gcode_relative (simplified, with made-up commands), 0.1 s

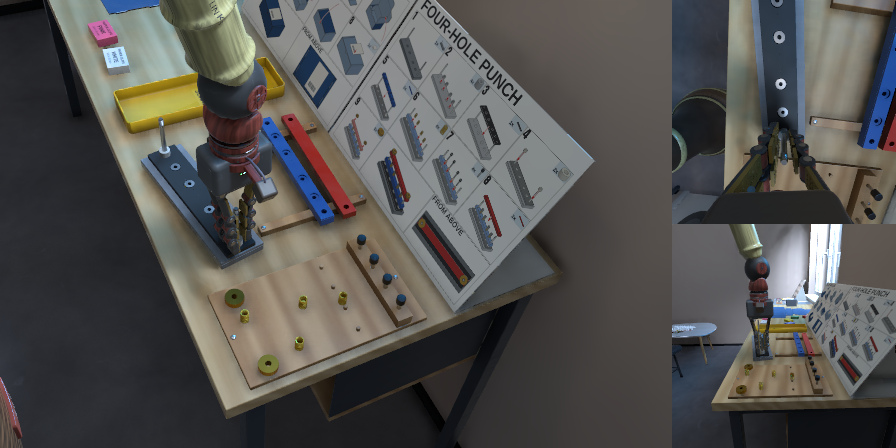R 551 218 43, 0 0 -100, 99 10 0, 15. Camera 264 -408 869, 39 52 -76, 85 -51 9

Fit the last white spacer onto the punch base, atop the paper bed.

G91 G1 X0.0 Y0.0 Z0.0 A0.0 B0.0 C0.0 S27.3
